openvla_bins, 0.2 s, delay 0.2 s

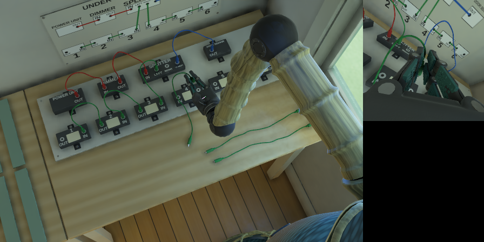R 38 -154 1596, -43 -72 55, 82 -57 -10, 11. Camera 1571, 0 -35 -94

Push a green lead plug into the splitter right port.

109 104 147 128 108 134 1
